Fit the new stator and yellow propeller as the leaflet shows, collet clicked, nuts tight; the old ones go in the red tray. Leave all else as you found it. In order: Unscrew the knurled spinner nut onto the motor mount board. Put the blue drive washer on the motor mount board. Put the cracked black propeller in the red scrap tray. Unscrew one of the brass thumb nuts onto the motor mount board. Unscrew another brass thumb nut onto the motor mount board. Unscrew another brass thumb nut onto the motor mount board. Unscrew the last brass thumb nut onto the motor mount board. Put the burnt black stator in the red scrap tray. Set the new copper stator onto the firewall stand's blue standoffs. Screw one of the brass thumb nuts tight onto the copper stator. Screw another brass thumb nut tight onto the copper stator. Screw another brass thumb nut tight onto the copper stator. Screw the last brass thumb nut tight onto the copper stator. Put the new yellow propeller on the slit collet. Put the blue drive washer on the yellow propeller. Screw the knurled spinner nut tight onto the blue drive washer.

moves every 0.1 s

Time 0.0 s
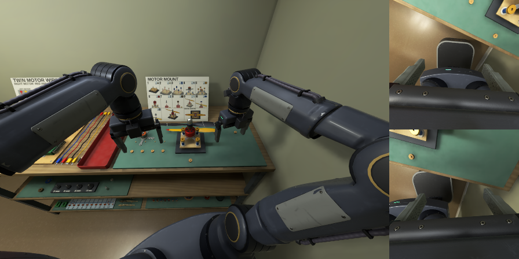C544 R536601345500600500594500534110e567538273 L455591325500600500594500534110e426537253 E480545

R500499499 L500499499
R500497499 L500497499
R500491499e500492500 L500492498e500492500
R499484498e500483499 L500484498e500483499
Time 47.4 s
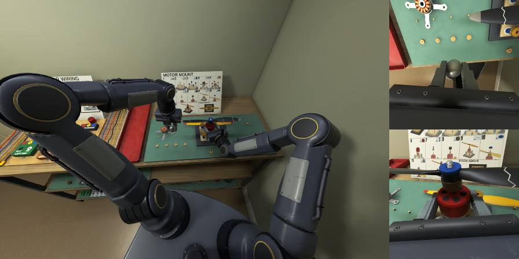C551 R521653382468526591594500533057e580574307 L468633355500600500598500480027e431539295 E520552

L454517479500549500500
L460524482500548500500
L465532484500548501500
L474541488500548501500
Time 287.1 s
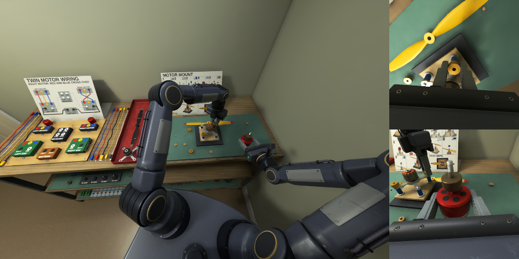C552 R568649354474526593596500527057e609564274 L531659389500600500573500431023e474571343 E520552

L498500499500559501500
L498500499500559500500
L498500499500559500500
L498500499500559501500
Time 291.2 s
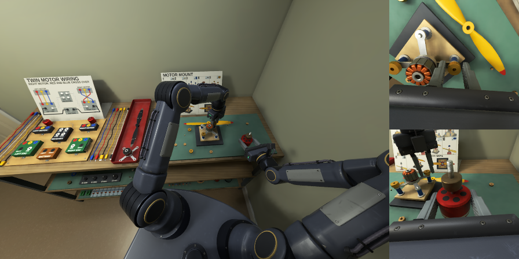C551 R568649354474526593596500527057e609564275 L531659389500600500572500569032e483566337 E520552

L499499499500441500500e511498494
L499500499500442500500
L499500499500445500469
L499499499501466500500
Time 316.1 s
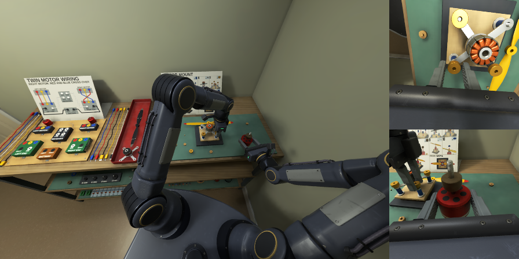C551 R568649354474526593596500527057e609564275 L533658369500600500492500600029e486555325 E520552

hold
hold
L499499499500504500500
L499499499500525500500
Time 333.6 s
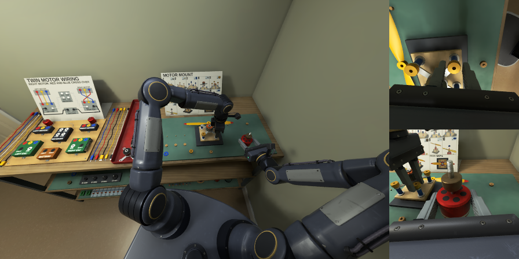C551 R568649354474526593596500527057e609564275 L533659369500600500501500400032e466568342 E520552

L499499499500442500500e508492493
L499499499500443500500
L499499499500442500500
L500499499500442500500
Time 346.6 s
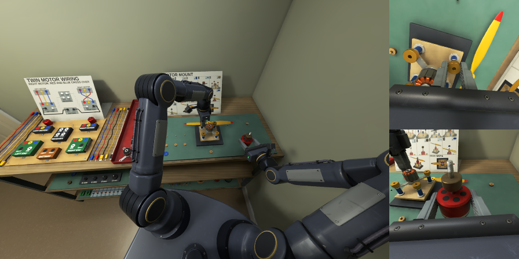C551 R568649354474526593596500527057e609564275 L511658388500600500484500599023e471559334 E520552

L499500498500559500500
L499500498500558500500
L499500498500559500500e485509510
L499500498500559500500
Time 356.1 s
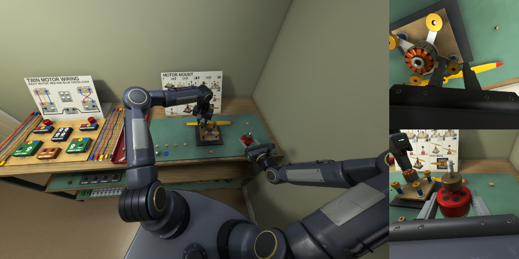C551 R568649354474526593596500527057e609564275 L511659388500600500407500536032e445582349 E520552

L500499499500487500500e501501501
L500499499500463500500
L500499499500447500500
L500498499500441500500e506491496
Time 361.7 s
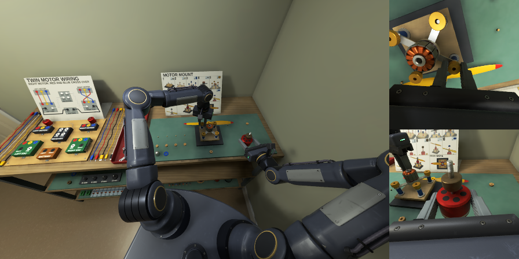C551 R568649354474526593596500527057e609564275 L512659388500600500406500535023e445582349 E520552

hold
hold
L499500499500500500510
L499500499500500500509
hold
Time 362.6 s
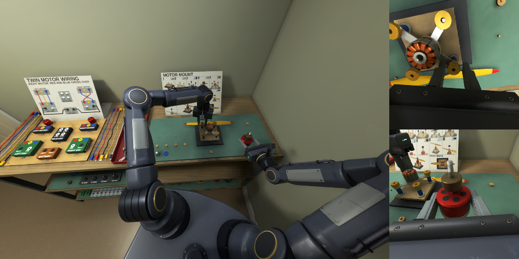C551 R568649354474526593596500527057e609564275 L511659388500600500401500511032e446582349 E520552

L500498499500444500500
L500499499500441500500
L500499499500441500500e506491496
L500499499500441500500
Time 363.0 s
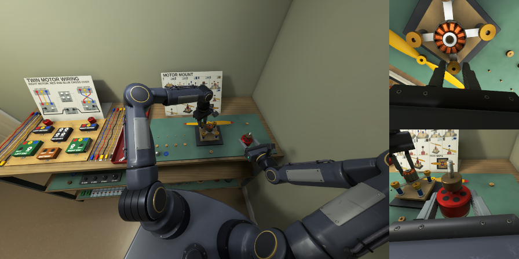C551 R568649354474526593596500527057e609564275 L511659388500600500430500429032e448577347 E520552

L499499499500441500500
L499499499500442500500e507491496
L500499499500442500500
L500499499500441500500
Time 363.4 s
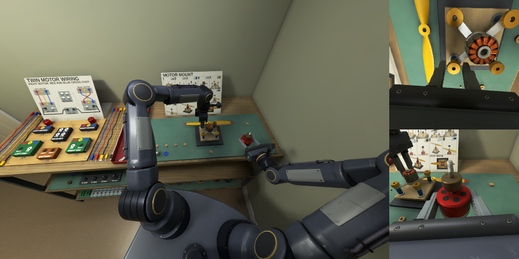C551 R568649354474526593596500527057e609564275 L512659388500600500512500401032e451573345 E520552

L500499499500441500500
L499500498500442500500e508493496
L499499499500441500500
L499499499500442500500
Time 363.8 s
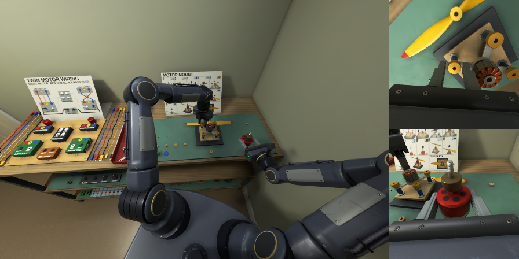C551 R568649354474526593596500527057e609564275 L511659388500600500585500447032e455568343 E520552

L500499499500442500500
L500499499500441500500e510494496
L500499500500441500500
L499499499500442500500
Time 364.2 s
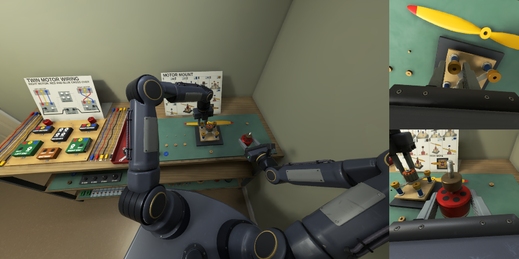C551 R568649354474526593596500527057e609564275 L511659388500600500594500533032e460565340 E520552

L499499499501443500500
L500499499501441500500
L500499499500440500500
L499499499500442499500e511496496
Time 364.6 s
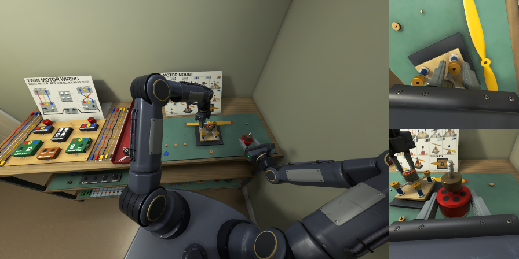C551 R568649354474526593596500527057e609564275 L511659388500600500533500594032e466561337 E520552

L499499499500442499500
L499499499500445500469
L500499499500466500500
L500499499500489500500
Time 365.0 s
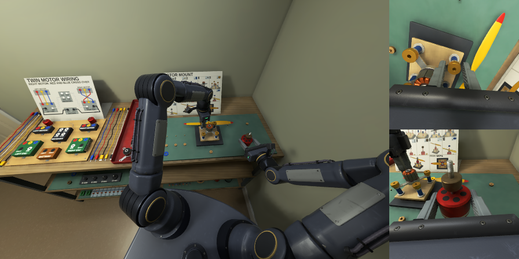C551 R568649354474526593596500527057e609564275 L511659388500600500471500596032e471559334 E520552

hold
hold
hold
L499500499500505500500
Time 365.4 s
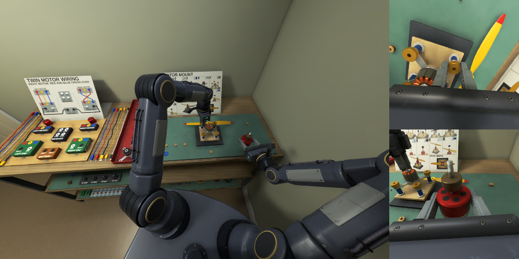C551 R568649354474526593596500527057e609564275 L511659388500600500471500596023e471559334 E520552

L499500499500525500500
L499500499500547500500e487507508
L499500499500558500500
L499500498500559500500
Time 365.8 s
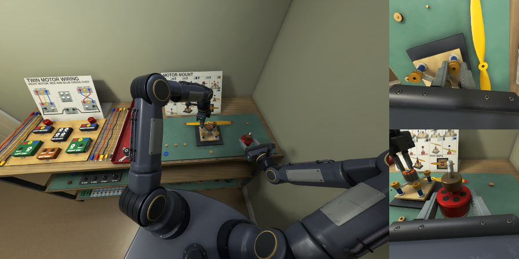C551 R568649354474526593596500527057e609564275 L511659388500600500540500592023e467561337 E520552

L499500498500558500500
L499500498500559500500
L499500498500558500500e486510509
L499500498500559500500
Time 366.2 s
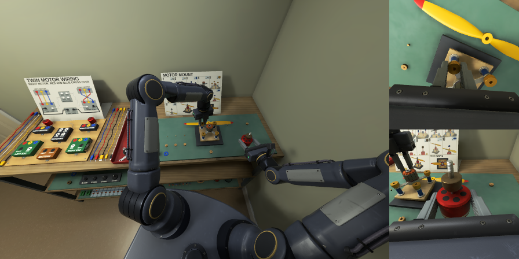C552 R568649354474526593596500527057e609564275 L511659388500600500596500527023e461564339 E520552

L499500498500559500500
L499500498500559500500
L499500498500559500500
L499500498500559500500e489513508
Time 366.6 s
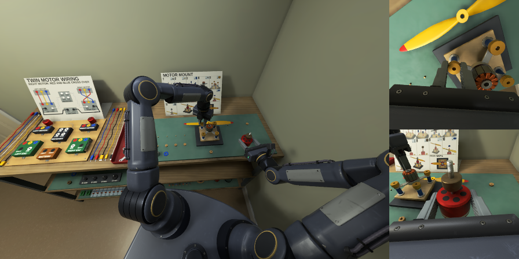C552 R568649354474526593596500527057e609564275 L511659388500600500581500441023e456567342 E520552

L499500498500559500500
L499500498500559500500
L499500498500558501500
L499500498500558501500e492513507
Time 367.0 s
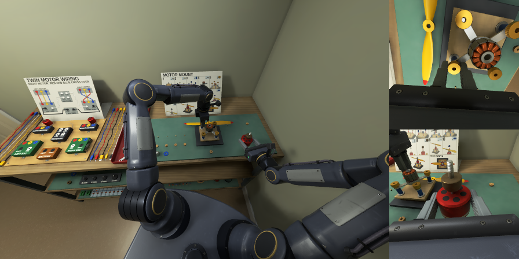C552 R568649354474526593596500527057e609563274 L512659388500600500504500400023e452571345 E520552

L499500498500558500500
L499500499500558500500
L499500499500559500500
L499500499500559500500e493513506
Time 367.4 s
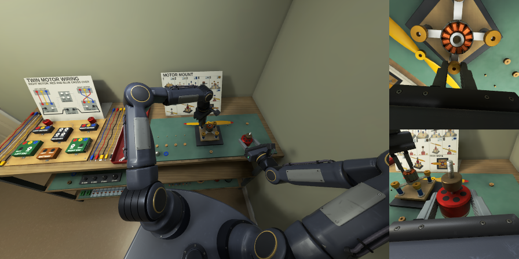C551 R568649354474526593596500527057e609564275 L512659388500600500432500427023e449576347 E520552

L499500499500558500500
L499500499500559500500
L499500499500560500500e494513505
L499500499500554500500
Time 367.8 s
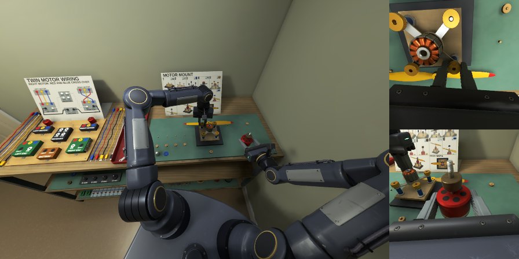C551 R568649354474526593596500527057e609564275 L511659388500600500401500517023e446581349 E520552

L499500499500533500500
L499500499500512500500
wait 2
L499500499500500500510
L499500499500500500509
hold
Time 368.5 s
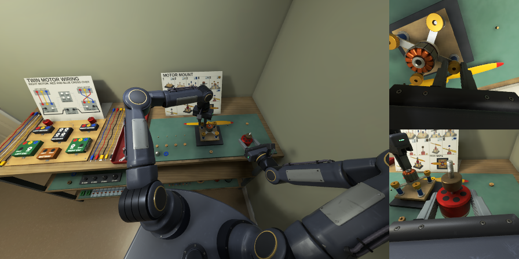C551 R568649354474526593596500527057e609564275 L511659388500600500407500536023e445583350 E520552

hold
hold
hold
L500499499500496500500
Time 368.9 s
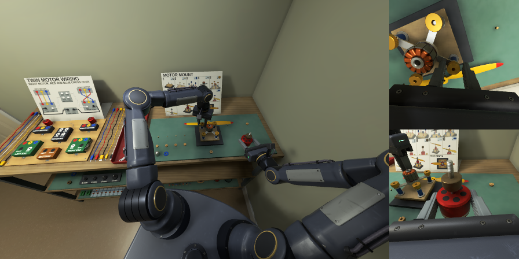C551 R568649354474526593596500527057e609564275 L511660388500600500407500536032e445583350 E520552

L500499499500475500500
L500499499501453500500e504494498
L500499499501443500500
L500499498500441500500
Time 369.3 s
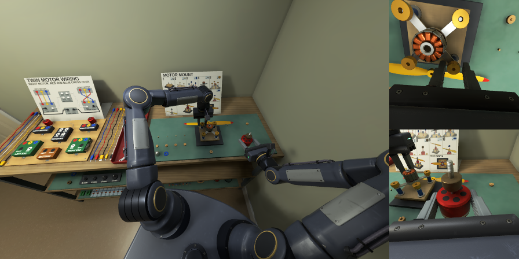C551 R568649354474526593596500527057e609564275 L511660388500600500402500479032e446580349 E520552

L500498499500440500500
L499499499500441500500e506492497
L500499499500441500500
L499499499500442500500
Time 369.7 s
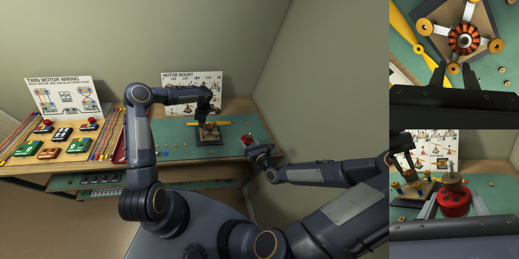C551 R568649354474526593596500527057e609564275 L511660388500600500457500410032e449575347 E520552

L500499499501442500500
L500500499500442500500e508493496
L499499500500442499500
L499499499500441500500
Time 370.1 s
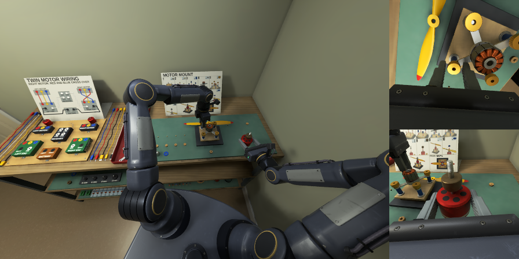C551 R568649354474526593596500527057e609564275 L511660388500600500543500410032e453571344 E520552

L500499498500441500500
L500499499500441500500e510493496
L499499500500442500500
L499499499500442500500
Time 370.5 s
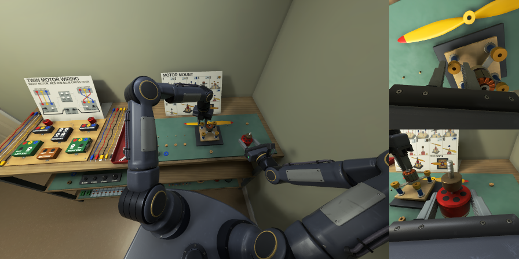C551 R568649354474526593596500527057e609564275 L511660388500600500594500466032e458567342 E520552

L500499499500440500500
L500499499500441500500e511494495
L499499499501441500500
L499499499501442500500
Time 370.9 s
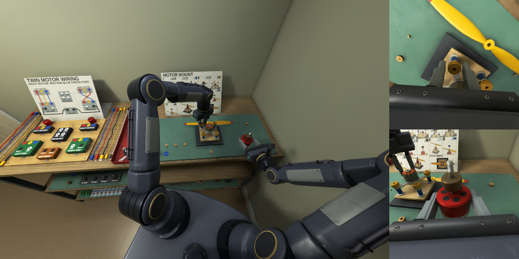C551 R568649354474526593596500527057e609564275 L511659388500600500584500554032e463563339 E520552

L500499499500443499500
L500499499500442499500e511496495
L499499499500440500500
L499499499500446500469
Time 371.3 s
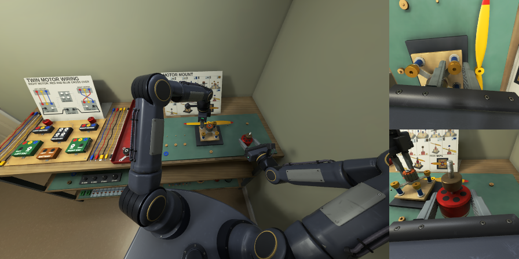C551 R568648354474526593596500527057e609563275 L511659388500600500511500599032e468560336 E520552

L500499499500467500500
hold
hold
hold
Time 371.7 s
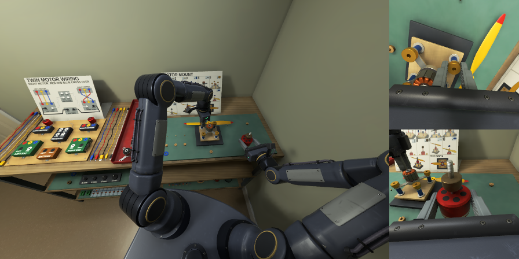C551 R568648354474526593596500527057e609563275 L511659388500600500470500596023e471559334 E520552

hold
L499500499500504500500
L499500499500525500500
L499500499500547500500
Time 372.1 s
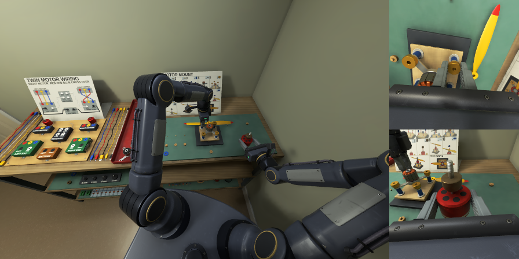C551 R568648354474526593596500527057e609563275 L511659388500600500496500600023e470559335 E520552

L499500499500557500500e485507509
L499500499500559500500
L499500498500558500500
L499500498500559500500
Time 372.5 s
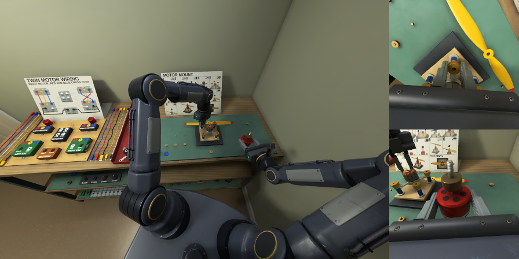C552 R568649354474526593596500527057e609564275 L511660388500600500575500566023e464562338 E520552

L499500498500560500500e486510508
L499500498500559500500
L499500498500558500500
L499500498500559500500
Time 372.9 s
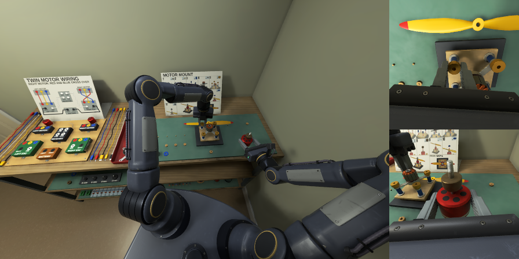C552 R568649354474526593596500527057e609564275 L511659388500600500598500482023e458566341 E520552

L499500498500559500500e489512508
L499500498500559500500
L499500498500559500500
L499500498500557501500
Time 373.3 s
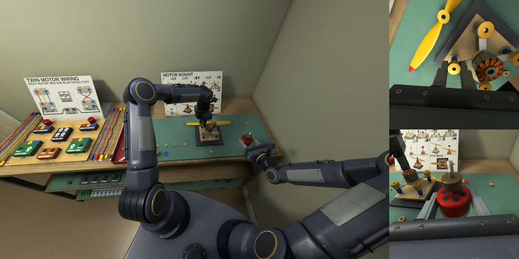C552 R568649354474526593596500527057e609563274 L512659388500600500547500412023e454570343 E520552

L499500498500558501500e491513508
L499500498500559500500
L499500498500559500500
L499500499500558500500
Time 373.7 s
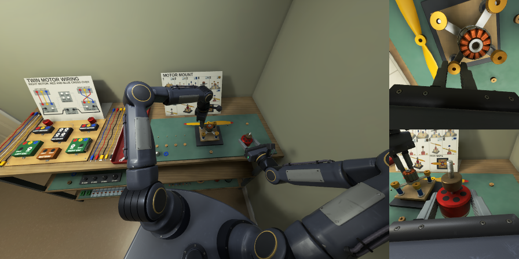C552 R568649354474526593596500527057e609564275 L512660388500600500461500408023e450575346 E520552

L499500499500559500500e493514506
L499500499500559500500
L499500498500558500500
L499500498501559500500
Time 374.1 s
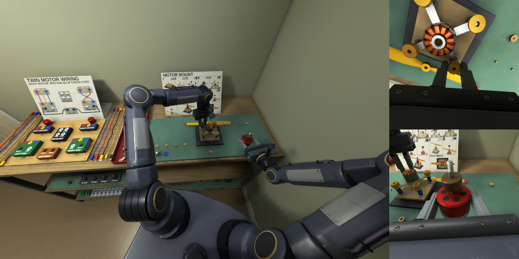C552 R568649354474526593596500527057e609564275 L512660388500600500404500472023e447579348 E520552

L499500498501561501500e495513505
L499500499500557501500
L499500499500534500500
hold
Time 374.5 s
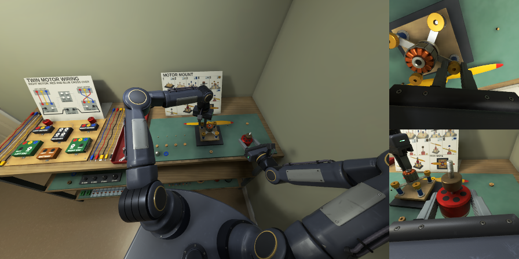C551 R568649354474526593596500527057e609564275 L512660388500600500406500534023e445583350 E520552

hold
L499500499500501500500
hold
L499500499500501500511
hold
L499498499500500500519
L499491499
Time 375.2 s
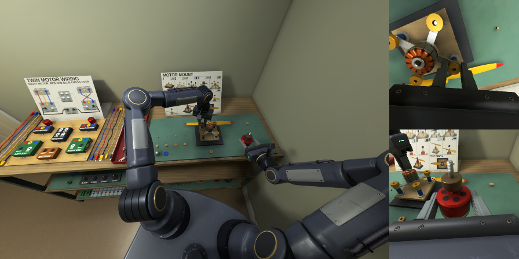C552 R568649354474526593596500527057e609564275 L511659388500600500407500536031e445583349 E520552

L500483499500498500500
L501480501500488500500
L503481503500477500500
L505483506500472500500e510496500
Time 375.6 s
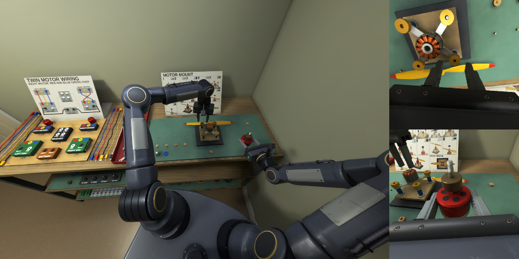C551 R568649354474526593596500527057e609564275 L512651389500600500401500513042e446579348 E520552

L508486511500470500500
L512492517500465500500
R498498500 L515497521500459500500
R488497506 L516505523500457500500
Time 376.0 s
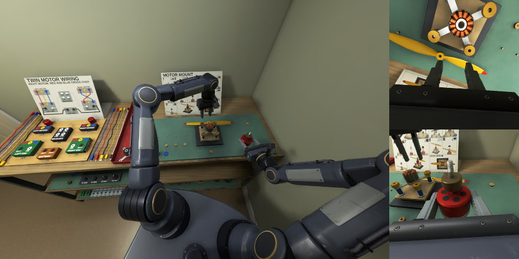C551 R567648354474526593596500527057e609564275 L518649397500600500410500457042e455579349 E520552

R477495512 L515511523500455500500
R468494518500499500500 L512518519501455500500e524518507
R464493520501498500500 L510522514501456500500e519519506
R461492521 L507527510501455499500
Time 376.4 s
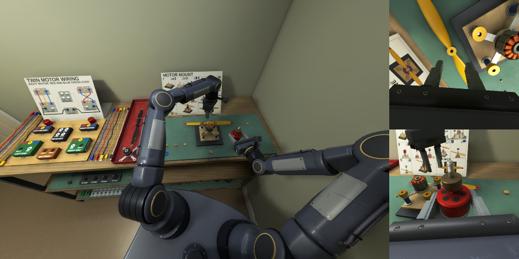C552 R553647363472526593596500528057e603564283 L524658405500600500457499410042e466586352 E520552

R461492521500499500500 L504528506501455500500
R462492520500498500500 L501523503500465500500
R463493520 L501515500500477499500
R463492520500499500500 L500506499501488500500
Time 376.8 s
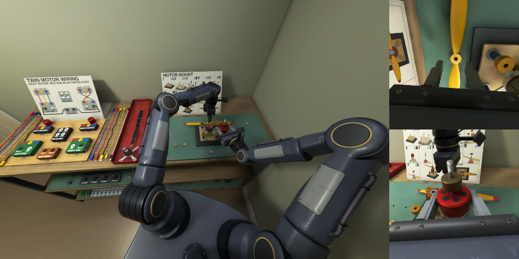C552 R536644373471526592595500530057e592564293 L524667407500600500503500400042e469591353 E520552

R463493520500498500500 L499501499
R465493519
R470495517
R481501510500499500500
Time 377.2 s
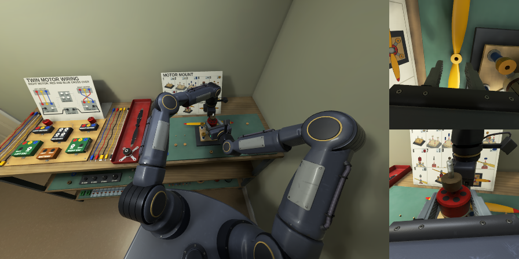C552 R523642380469526592595500532057e581565299 L524667407500600500504500400042e470590353 E520552

R491506504
R498506500
R500501499501500500500
hold
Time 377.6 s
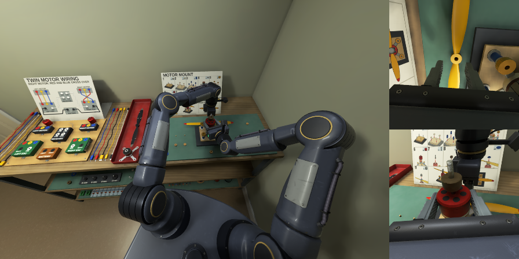C552 R521644382469526591595500533057e580567302 L524667407500600500504500400042e470590353 E520552

R500499498
hold
hold
hold
L501499498
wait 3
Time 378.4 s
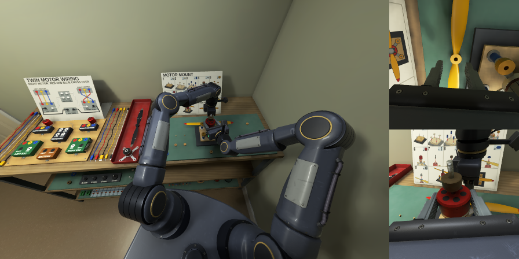C552 R521644382469526591595500533057e579567302 L525667406500600500504500400042e470590353 E520552

R500501499
R500503500
R500504500e503507504
R500503499e504507503
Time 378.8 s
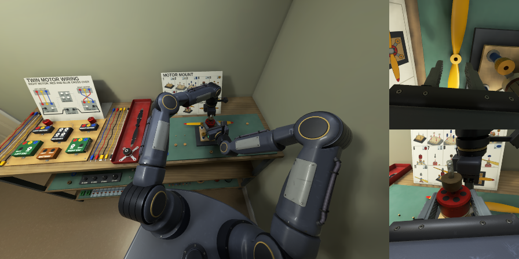C551 R521646382469525591595500533057e580569303 L525667407500600500504500400042e470590353 E520552

R500503499
hold
hold
hold
R500504499
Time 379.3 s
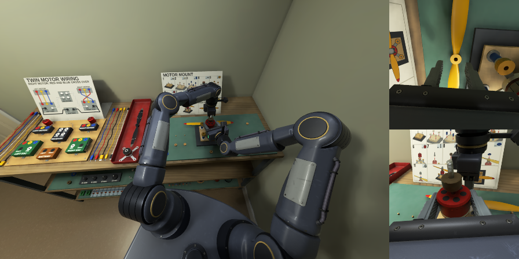C552 R521647382469526591595500533057e580569303 L525667406500600500504500400042e470590353 E520552

R500510499
R500513500
R500511499
R500507499
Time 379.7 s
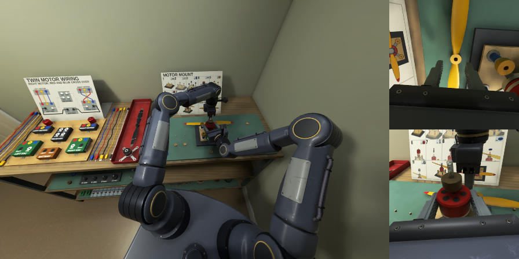C552 R521652382469526591595500533057e580574306 L525667407500600500504500400042e470590353 E520552

hold
hold
L500505497500497500500
L500511495500494500500
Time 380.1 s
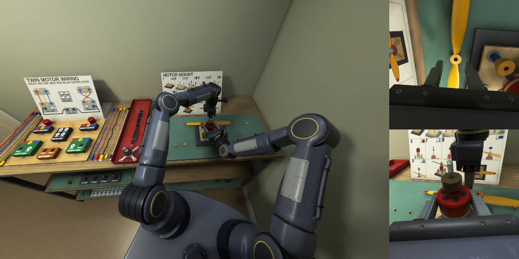C552 R521653382469526591595500533057e580574307 L525668406500600500506500400042e470591353 E520552

L500516496
L500517498
L499516499
L499513499
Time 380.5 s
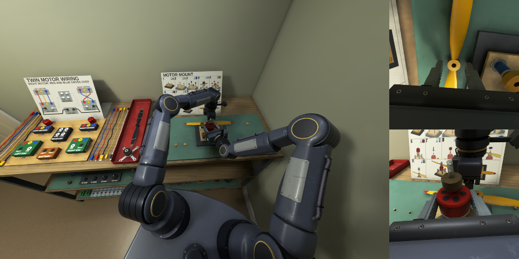C552 R521653382469526591595500533057e580574306 L525675406500600500509500400042e470593354 E520552

L500508499
hold
hold
L500498499500499499460
